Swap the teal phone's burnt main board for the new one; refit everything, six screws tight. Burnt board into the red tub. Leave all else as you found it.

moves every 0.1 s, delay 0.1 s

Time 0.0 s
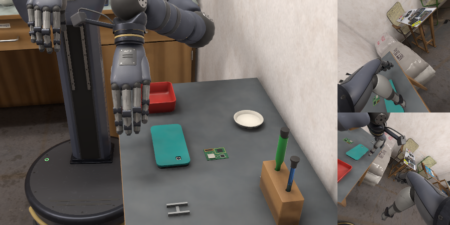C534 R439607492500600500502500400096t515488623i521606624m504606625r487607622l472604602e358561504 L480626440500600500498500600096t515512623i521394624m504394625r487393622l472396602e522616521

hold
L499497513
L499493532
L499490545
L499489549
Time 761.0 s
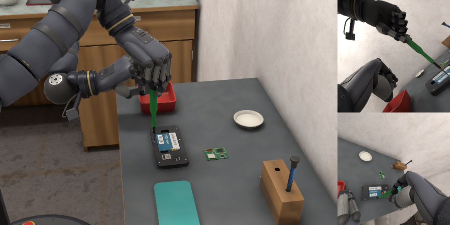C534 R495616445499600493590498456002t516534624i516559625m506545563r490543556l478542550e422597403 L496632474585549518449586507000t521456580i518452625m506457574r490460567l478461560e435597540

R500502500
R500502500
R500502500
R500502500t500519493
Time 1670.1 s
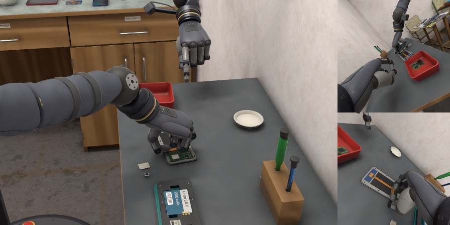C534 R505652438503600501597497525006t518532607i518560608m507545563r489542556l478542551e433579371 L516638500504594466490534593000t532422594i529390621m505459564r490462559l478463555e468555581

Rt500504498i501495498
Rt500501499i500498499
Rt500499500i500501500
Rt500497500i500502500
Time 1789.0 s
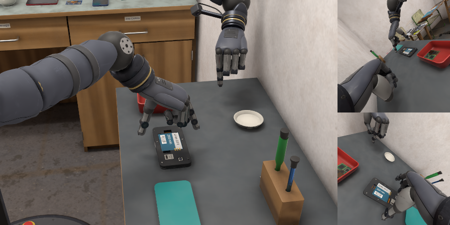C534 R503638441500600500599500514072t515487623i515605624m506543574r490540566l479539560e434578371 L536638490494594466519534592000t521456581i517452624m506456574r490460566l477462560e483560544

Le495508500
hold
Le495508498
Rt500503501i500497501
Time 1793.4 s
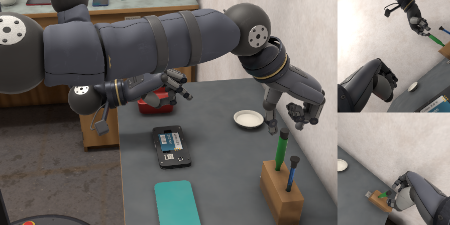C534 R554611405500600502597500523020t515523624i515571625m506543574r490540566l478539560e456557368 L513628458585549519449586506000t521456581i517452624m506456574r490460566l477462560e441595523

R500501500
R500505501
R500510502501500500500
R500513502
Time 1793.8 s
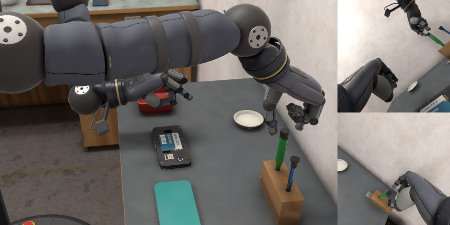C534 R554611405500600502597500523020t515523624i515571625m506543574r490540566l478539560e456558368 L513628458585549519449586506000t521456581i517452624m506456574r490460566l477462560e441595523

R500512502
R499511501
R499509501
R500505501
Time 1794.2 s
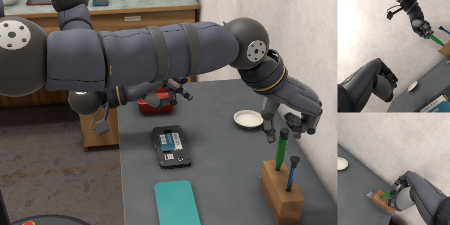C534 R554617406499600502597500523020t515523624i515571625m506543574r490540566l478539560e456560370 L513628458585549519449586506000t521456581i517452624m506456574r490460566l477462560e441595523

hold
hold
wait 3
R500499499
hold
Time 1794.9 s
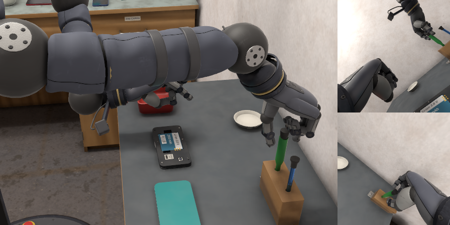C534 R554618406500600502597500523020t515523624i515571625m506543574r490540566l478539560e456560371 L513628458585549519449586506000t521456581i517452624m506456574r490460566l477462560e441595523

hold
hold
Rt500506500i500497500
hold
R499501501t500506500i500496500
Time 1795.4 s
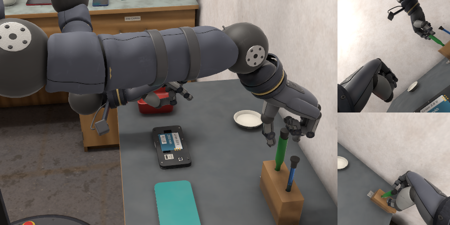C534 R554618406500600502597500523017t515525625i515570625m506543574r490540566l478539560e456560370 L513628458585549519449586506000t521456581i517452624m506456574r490460566l477462560e441595523

Rt500505500i500497500
R500500500t500504500i500497500
Rt500504500i500497500
Rt500505500i500496500
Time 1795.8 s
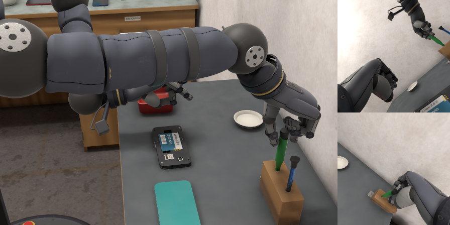C534 R554618406500600502597500523009t515531625i516567625m506543574r490540566l478539560e456560370 L513628458585549519449586506000t521456581i517452624m506456574r490460566l477462560e441595523

hold
Rt500505500i500496500
Rt500505500i500496500
Rt500503499i500498500
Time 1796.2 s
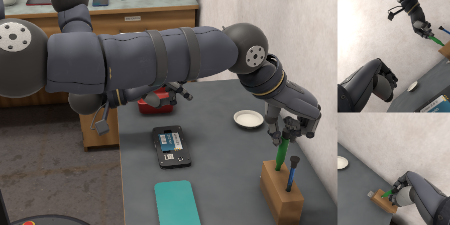C534 R554618406500600502597500523003t515535625i516563625m506543574r490540566l478539560e456560370 L513628458585549519449586506000t521456581i517452624m506456574r490460566l477462560e441595523

Rt500510496i501491497m500500498r500500498l500500498
Rt502517493i503484494m500500497r500500497l501500497
Rt502519492i503481493m500500497
Rt502519493m500500497r500500497l501501497
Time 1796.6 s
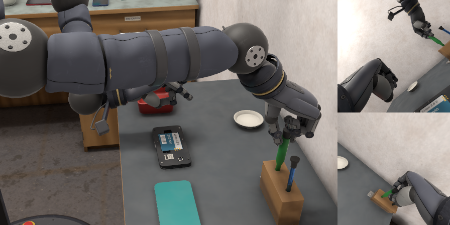C534 R554618406500600502597500523001t515537624i516562625m506544572r490540564l479539558e456560370 L513628458585549519449586506000t521456581i517452624m506456574r490460566l477462560e441595523

Rm500500497r500500497
Rm500500497l501500498
Rm500500497r500500497l500500498
hold
Rm500500497r500500497l500500498
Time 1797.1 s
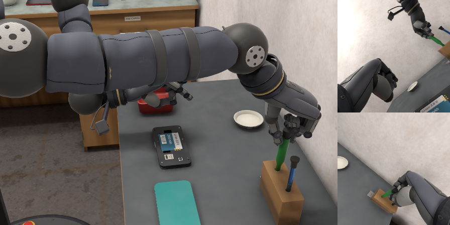C534 R554618406500600502597500523000t515537624i516562625m507544568r491540560l479540554e456560370 L513628458585549519449586506000t521456581i517452624m506456574r490460566l477462560e441595523

hold
Rm500500497r499501498l500501498
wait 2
Rm500501499r500501499l500501499
hold
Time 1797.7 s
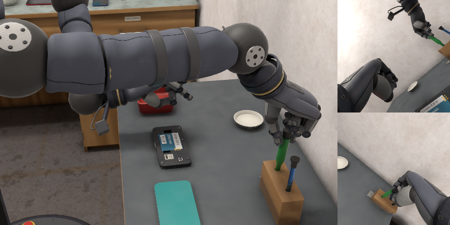C534 R554618406500600502597500523001t515537624i516562625m507545563r490541557l478541551e456560370 L513628458585549519449586506000t521456581i517452624m506456574r490460566l477462560e441595523

hold
Rr500501499
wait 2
R499495500
R499490500e501494495
R500487500
R500486500
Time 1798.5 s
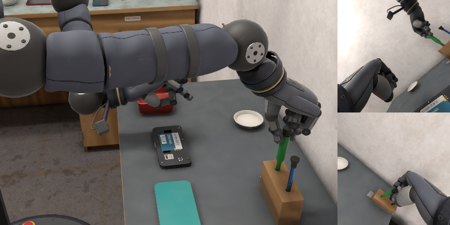C534 R553615406500600502597500523001t515537624i516562625m507545563r490542556l478542551e456559369 L513628458585549519449586506000t521456581i517452624m506456574r490460566l477462560e441595523

R500484500
R500480500
R500478500
R500478500
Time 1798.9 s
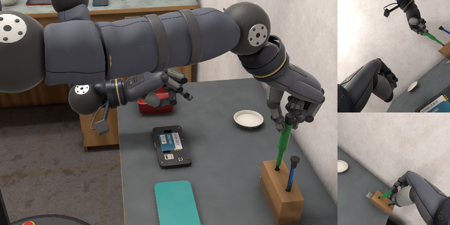C534 R554609405500600502597500523001t515537624i516562625m507545563r490542556l478542551e456557368 L513628458585549519449586506000t521456581i517452624m506456574r490460566l477462560e441595523

R500479499
R500480499
R500488500
R500495501
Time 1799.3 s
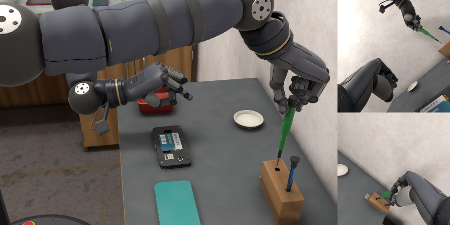C534 R554600405500600502597500523001t515537624i516562625m507545563r490542556l478542551e457554366 L513628458585549519449586506000t521456581i517452624m506456574r490460566l477462560e441595523

hold
hold
R490501504501484500500 L493502499
R479501508502467499500 L486504498
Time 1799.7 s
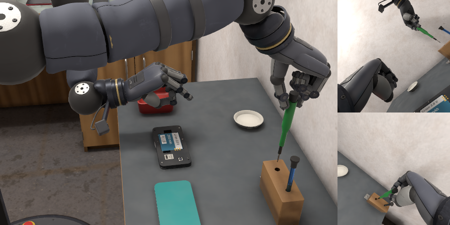C534 R554599405500600502597500523001t515537624i516562625m507545563r490542556l478542551e457553366 L513628458585549519449586506000t521456581i517452624m506456574r490460566l477462560e441595523

R474501510502460499500 L483504497
R474500510502460499500 L483504497
R475501511502460499500 L484504498
R475502511502460499500 L485505498
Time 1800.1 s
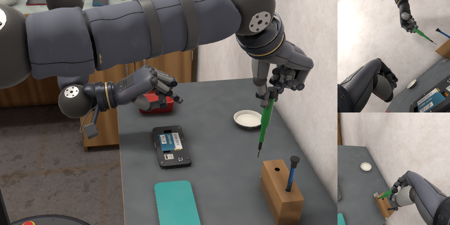C534 R544599409499600504573498569001t515537624i516562625m507545563r490542556l478542551e454553363 L507630457585549519449586506000t521456581i517452624m506456574r490460566l477462560e438596522

R475502512502459500500 L484505498
R475503511502459500500 L485504498
R475503510502460499500 L490502498
R474505510501460500500e514497513
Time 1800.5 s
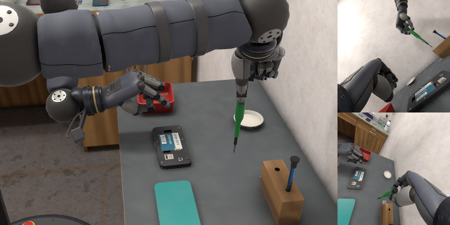C534 R533600414498600506522495598001t515537624i516562625m507545563r490542556l478542551e457554367 L500632456585549519449586506000t521456581i517452624m506456574r490460566l477462560e434597522

R475506510501460500500e515496515
R476507510501460500500e515498517 L501500501
R475507511501460500500e514499518
R475508510500460500500
